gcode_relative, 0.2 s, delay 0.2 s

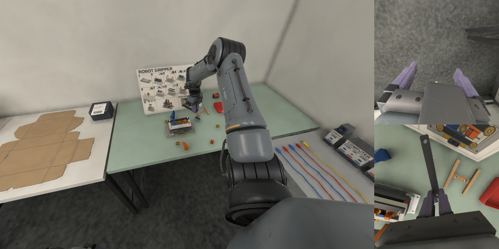R 192 -822 869, -6 -4 -100, -61 -79 6, 15. L 488 -50 775, 0 0 -100, 0 -100 0, 94. Base. Head -84 44. Camera 169 -82 1447, 8 -72 -69, -99 -10 0

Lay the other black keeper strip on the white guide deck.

T1 G91 G1 X24.4 Y31.5 Z14.4 A-0.3 B-1.1 C-23.1 S0.0
